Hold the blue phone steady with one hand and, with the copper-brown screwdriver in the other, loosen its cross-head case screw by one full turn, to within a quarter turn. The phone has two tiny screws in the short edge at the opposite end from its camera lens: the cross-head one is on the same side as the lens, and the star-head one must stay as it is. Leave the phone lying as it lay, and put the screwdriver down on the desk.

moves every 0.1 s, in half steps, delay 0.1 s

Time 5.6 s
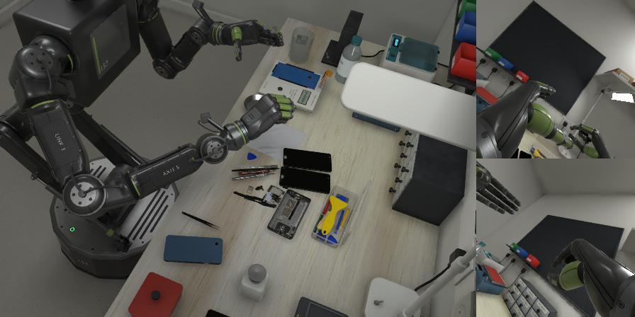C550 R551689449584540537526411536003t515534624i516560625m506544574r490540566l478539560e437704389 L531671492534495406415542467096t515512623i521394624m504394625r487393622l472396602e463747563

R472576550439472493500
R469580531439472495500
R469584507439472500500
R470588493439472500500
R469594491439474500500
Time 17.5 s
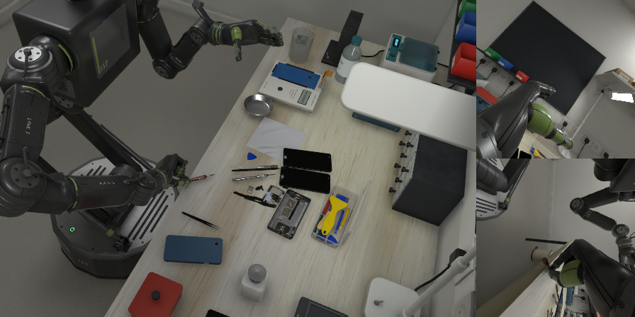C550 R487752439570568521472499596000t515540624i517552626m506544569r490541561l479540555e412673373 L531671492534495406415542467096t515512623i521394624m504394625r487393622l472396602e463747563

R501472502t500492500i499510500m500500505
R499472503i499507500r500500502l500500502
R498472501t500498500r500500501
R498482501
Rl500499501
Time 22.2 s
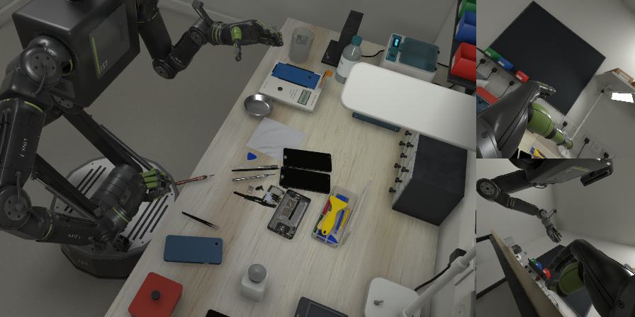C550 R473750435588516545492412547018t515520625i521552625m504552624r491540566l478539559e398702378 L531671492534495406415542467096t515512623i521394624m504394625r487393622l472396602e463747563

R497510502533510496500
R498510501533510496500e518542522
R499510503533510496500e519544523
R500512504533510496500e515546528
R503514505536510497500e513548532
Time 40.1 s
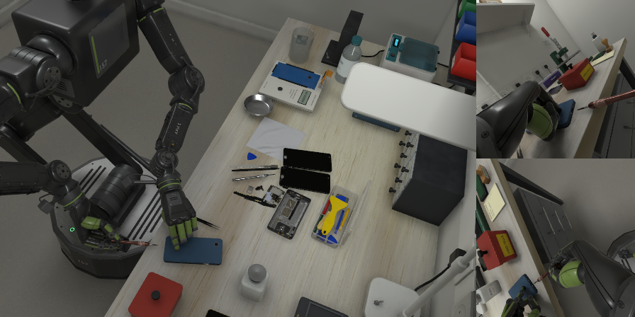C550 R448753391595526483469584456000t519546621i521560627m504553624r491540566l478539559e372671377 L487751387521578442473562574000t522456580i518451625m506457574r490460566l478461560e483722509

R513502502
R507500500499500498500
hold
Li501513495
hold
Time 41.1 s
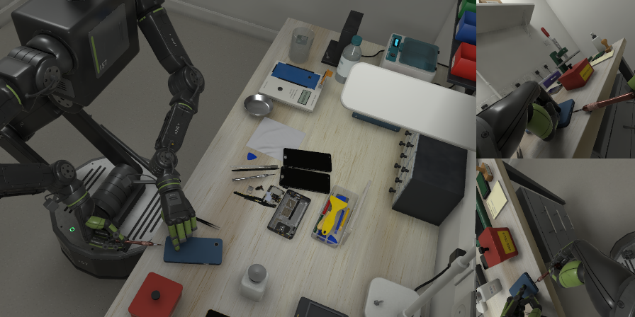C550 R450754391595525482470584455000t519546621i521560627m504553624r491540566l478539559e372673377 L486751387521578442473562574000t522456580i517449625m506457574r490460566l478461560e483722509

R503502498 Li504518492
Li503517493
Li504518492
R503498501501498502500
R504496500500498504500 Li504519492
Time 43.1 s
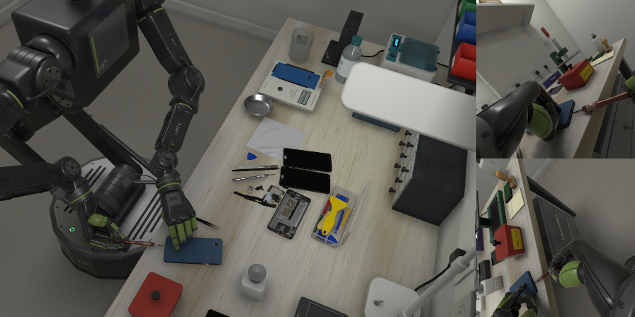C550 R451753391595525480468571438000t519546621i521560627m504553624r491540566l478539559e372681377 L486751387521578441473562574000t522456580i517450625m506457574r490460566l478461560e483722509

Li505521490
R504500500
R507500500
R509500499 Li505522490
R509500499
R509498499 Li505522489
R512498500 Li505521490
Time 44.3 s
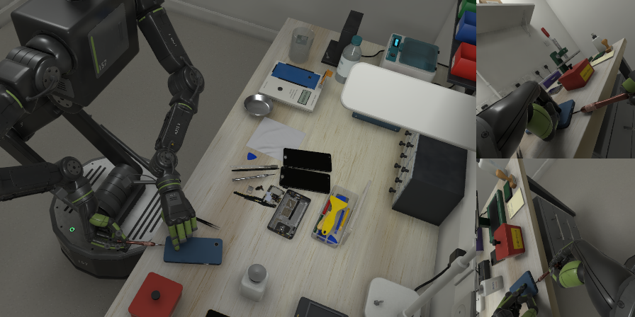C550 R452753391594525479467571438000t519547620i521560627m504552623r491540566l478539559e372682377 L486751387521578441473562574000t522456580i517451625m506457574r490460566l478461560e483722509

hold
R511498498491498501500
R510500501477498500500
R511502503465498500500
R511502503461498501500
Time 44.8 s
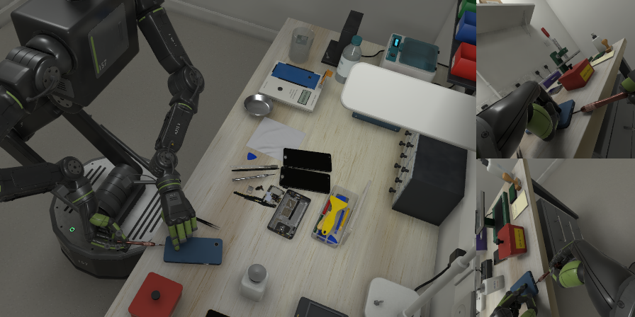C550 R452753391595524477467564430000t519547620i521560627m504551623r491540566l478539559e373689379 L486751387521578441473562574000t522456580i517451625m506457574r490460566l478461560e483722509

R510504501460498499500 Li505523488
R508504502462498500500
R511504503462498500500
R510502501461498501500
R510502501469498500500
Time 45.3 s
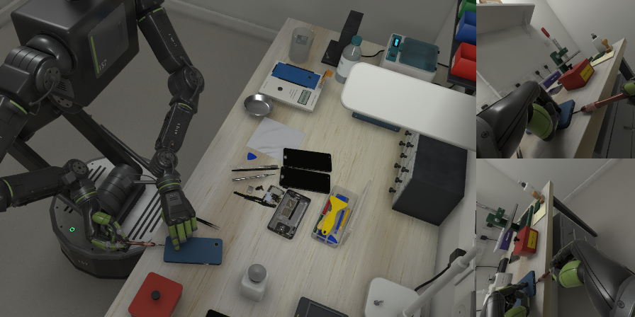C550 R452754392595515472468535412000t520548620i521560627m504551623r491540566l478539559e374703383 L486751387521578441473562574000t522456580i517451625m506457574r490460566l478461560e483722509

R510500501486498499500
R509500499 Li506524488
hold
hold
hold
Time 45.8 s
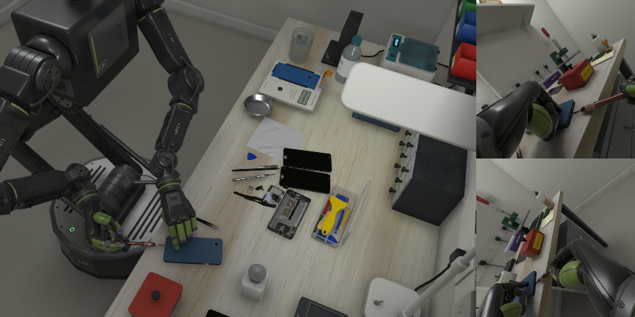C550 R452754392595512471469526408000t520548620i521560627m504551623r491540566l478539559e374705384 L486751387521578441473562574000t522456580i517452625m506457574r490460566l478461560e483722509

R510500501490500499500
R510500501475498501500
R510504501465498500500
R510504501461498501500 Li506524488
R510504501461498501500
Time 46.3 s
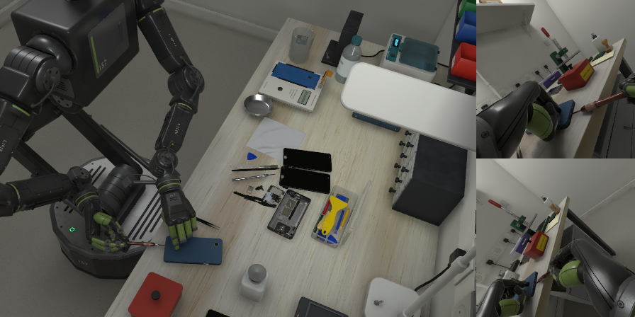C550 R452754392595506470470508405000t520548620i521560627m504551623r491540566l478539559e375711387 L486751387521578441473562574000t522456580i517452625m506457574r490460566l478461560e483722509

R511504498461496501500 Li506523488
R511504498461496501500 Li505522489
R511504498461498501500
R511502498462498502500 Li505522488
R511502498462498502500
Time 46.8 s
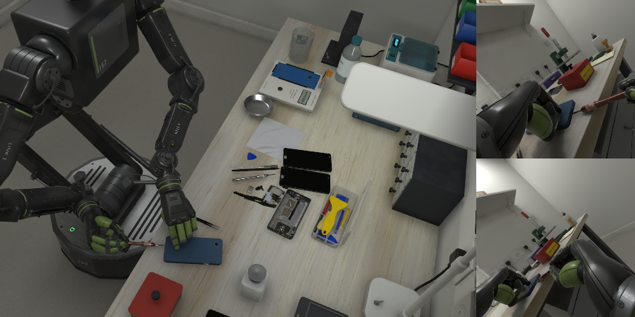C550 R452755392596496471472473408000t520548620i521560627m504551623r491540566l478539559e376717391 L486751387521578441473562574000t522456580i517452625m506457574r490460566l478461560e483722509

R511504498461498501500
R511504498461498501500
R511502498471498502500
R510502501487498501500 Li506524487
hold
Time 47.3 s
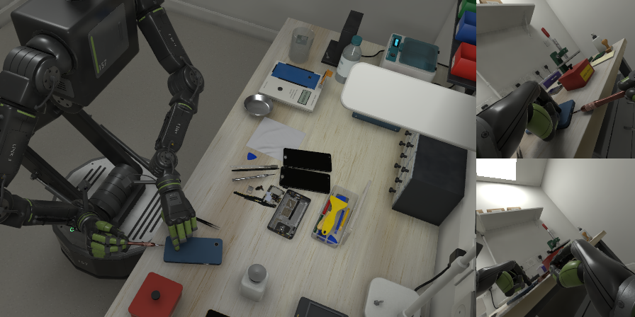C550 R452755392596488475473446420000t520548619i521560627m504551623r491540566l478539559e378720393 L486751387521578441473562573000t522456580i517451625m506457574r490460566l478461560e483722509

R511500498
Li506525487
R511500498491498501500
R511502498475498501500
R510504496466498502500
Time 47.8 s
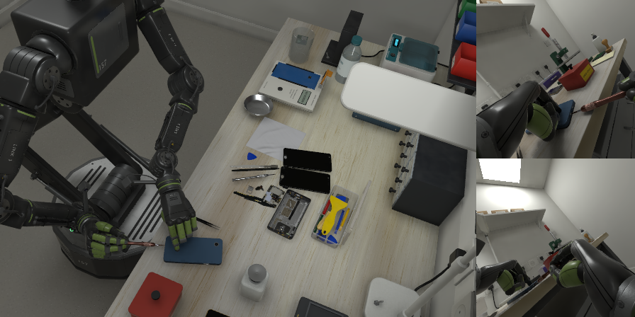C550 R452755392596487477474442423000t520548619i521560627m504551623r491540566l478539559e379721393 L486751387521578441473562573000t522456580i517452625m506457574r490460566l478461560e483722509

R510504496463498501500
R511502498462498502500
R511502498462498502500
R510504496462498502500
R510502496462498502500
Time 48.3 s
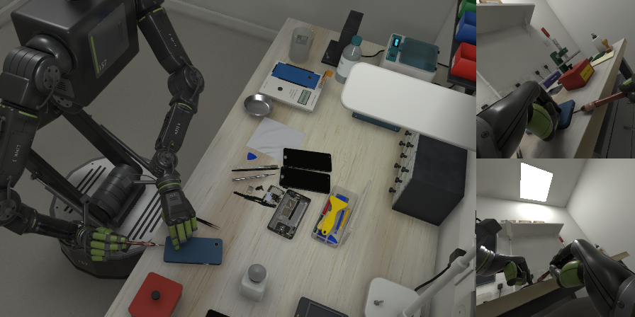C550 R452756392597481484475419447000t520548620i521560627m504551623r491540566l478539559e382724395 L486751387521578441473562574000t522456580i517452625m506457574r490460566l478461560e483722509

R511502495462498502500
R510502496463498501500
R510502496462498502500
R510502494462498502500
R510500494462498502500
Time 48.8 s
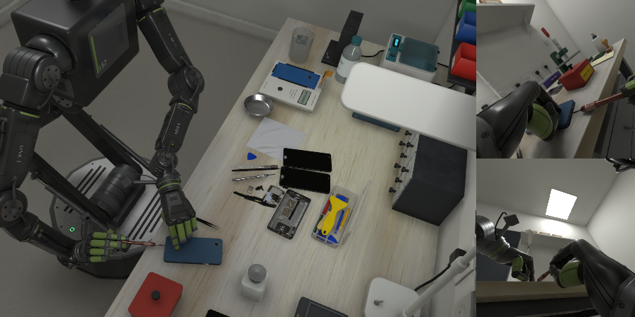C550 R452757391597477492476406475000t520548619i521560627m504551623r491540566l478539559e384725395 L486751387521578441473562574000t522456580i517452625m506457574r490460566l478461560e483722509

R509500495462498502500
R509500495471498502500
hold
R509502499496500500500
Li506525486
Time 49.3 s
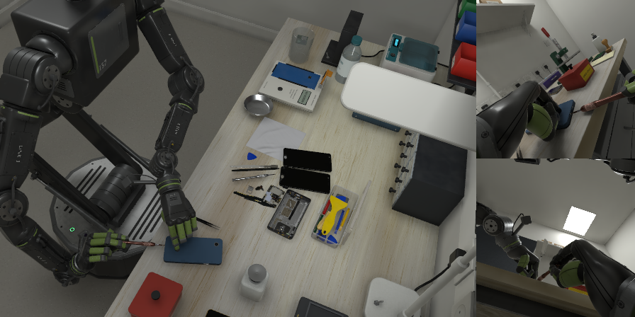C550 R452757391597476500476403501000t520548619i521560627m504551623r491540566l478539559e384726396 L486751387521578441473562574000t522456580i517452625m506457574r490460566l478461560e483722509

hold
hold
R511500498491500501500
R511498498476500503500
R508500498466500502500
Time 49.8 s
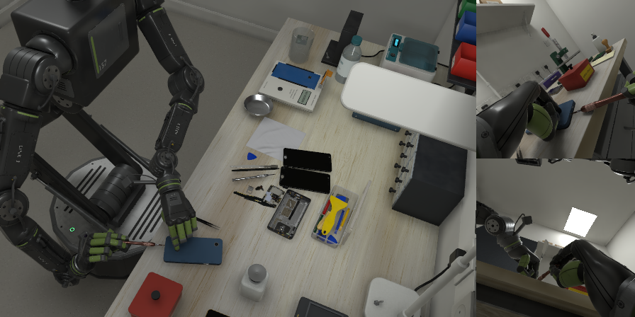C550 R452757391597476501476403506000t520548619i521560627m504551623r491540566l478539559e384726396 L486751387521578441473562573000t522456580i517452625m506457574r490460566l478461560e483722509

R509498495462498502500 Li506525487
R509500495462498502500
R509498492462498502500
R510500494461498501500 Li506524487
R511498495461500501500
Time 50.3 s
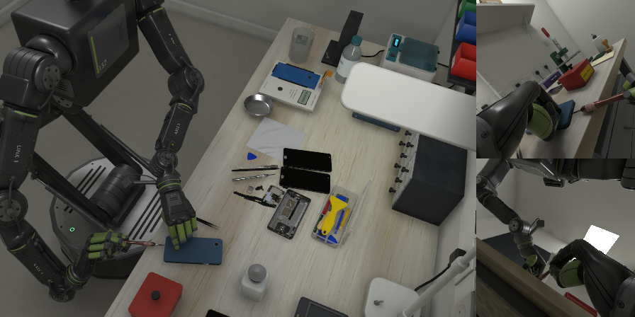C550 R452757390597479511477411539000t520548619i521560627m504551623r491540566l478539559e385724394 L487751387521578441473562574000t522456580i517453624m506457574r490460566l478461560e483722509

R510498496469500503500
hold
hold
hold
R509500499497500499500
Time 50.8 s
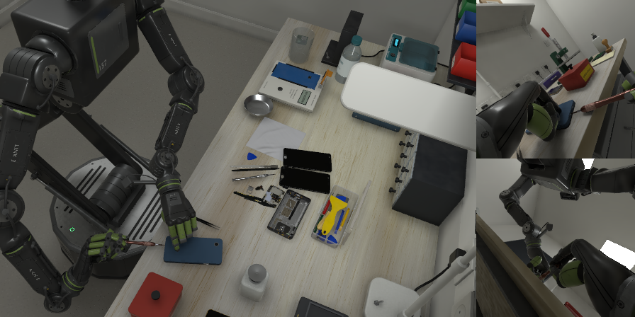C550 R452757389597482515476419553000t520548619i521560627m504551623r491540566l478539559e385722392 L486751387521578441473562573000t522456580i517452625m506457574r490460566l478461560e483722509

R511500498484500501500
R511498498471500502500 Li505524487
R510496496463500501500
R510496496462500502500
R510496496462500502500 Li505523487
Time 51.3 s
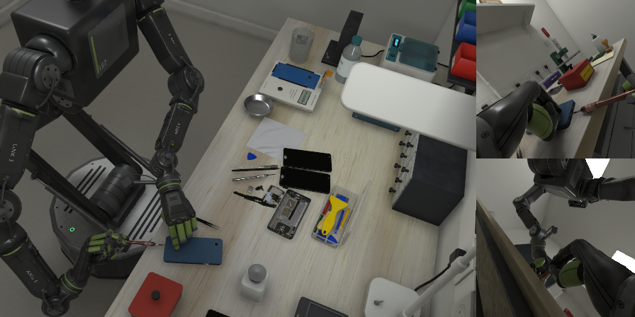C550 R452757389597485520476432569000t520548619i521560627m504551623r491540566l478539559e384717389 L486751387521578441473562573000t522456580i517452625m506457574r490460566l478461560e483722509

R509494495462498502500
R509496495461498501500
R510496496461500501500
R511494498462500502500 Li505523488
R510494496462498502500
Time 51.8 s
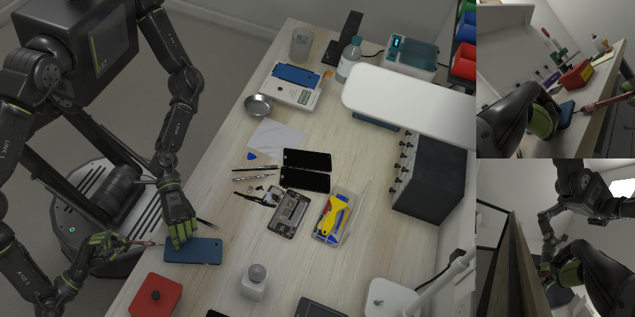C550 R451757389597493524475457587000t520548619i521560627m504551623r491540566l478539559e381709384 L486751387521578441473562573000t522456580i517452625m506457574r490460566l478461560e483722509

R508496498461498501500
R509496499461500501500 Li505524487
R509494499462500502500 Li506526486
R508494498463498501500
R509496499477500500500
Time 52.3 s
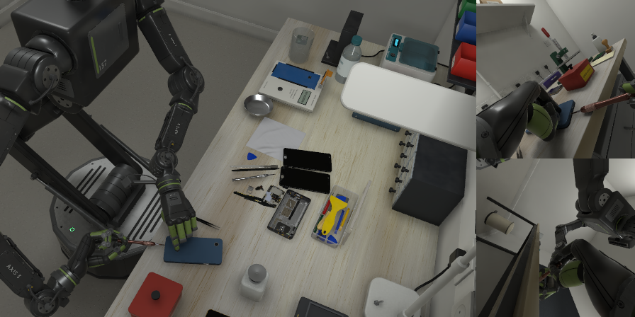C550 R451756388596504527474493596000t520548620i521560627m504551623r491540566l478539559e376693379 L486751387521578441473562573000t522456580i517451625m506457574r490460566l478461560e483722509

hold
hold
R508498498500500500500
R509496499491500501500
R509496499477500500500
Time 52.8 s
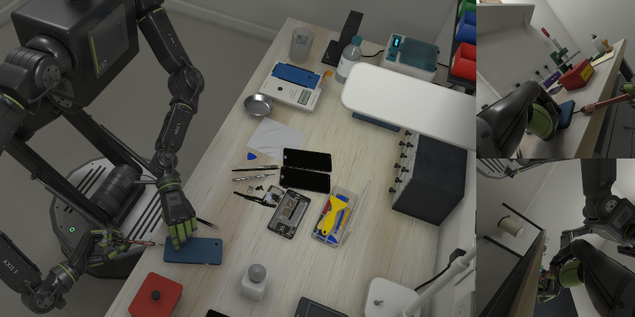C550 R451756388596506527473500596000t520548620i521560627m504551623r491540566l478539559e375691378 L486751387521578441473562573000t522456580i517452625m506457574r490460566l478461560e483722509

R511496498467498499500
R509494499463498501500
R510494501463500501500
R508496502463500501500 Li506525487
R509496499463498501500
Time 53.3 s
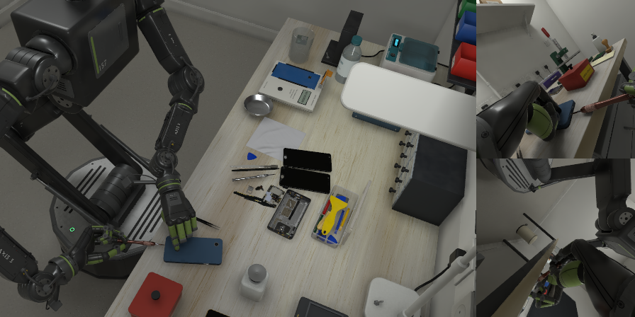C550 R451755388596515525472529591000t520548619i521560627m504551623r491540566l478539559e373678377 L486751387521578441473562573000t522456580i517452625m506457574r490460566l478461560e483722509

R509494499463498501500
R508496502462500500500
R509496504463500501500 Li505524487
R508494502463498501500
R507494500463498501500
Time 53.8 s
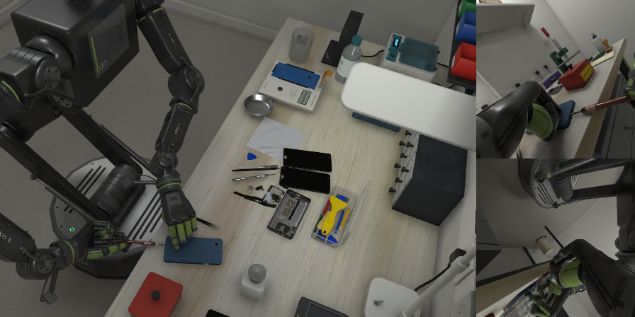C550 R451755388595523520470558576000t520548619i521560627m504551623r491540566l478539559e372665377 L486751387521578441473562574000t522456580i517453624m506457574r490460566l478461560e483722509

R508496502463498501500
R508496502463498501500
R508496502463498501500
R508496502465498500500
R508498502474500500500
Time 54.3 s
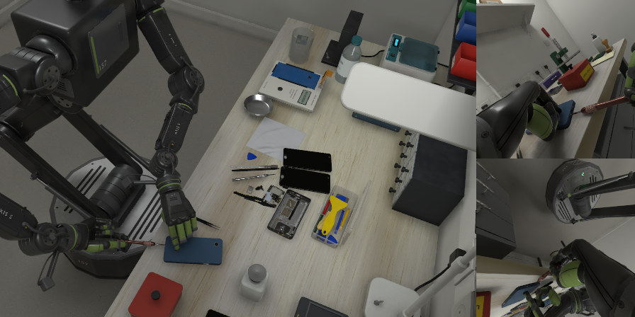C550 R451754388595529513468579552000t520548619i521560627m504551623r491540566l478539559e372656378 L486751387521578441473562574000t522456580i517452624m506457574r490460566l478461560e483722509

R508498502486500499500
hold
Li505524487
hold
R507498500491500501500
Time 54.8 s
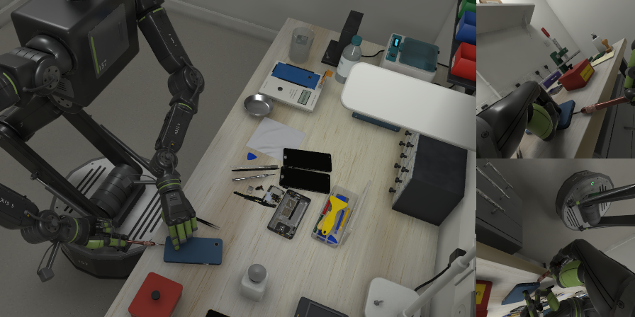C550 R451754388595530510468584544000t520548619i521560627m504551623r491540566l478539559e372655379 L486751387521578441473562574000t522456580i517452624m506457574r490460566l478461560e483722509

R508498502475498501500
R509498504465498500500
R508498502461498501500 Li505523487
R507498503461498501500
R508498505461498501500
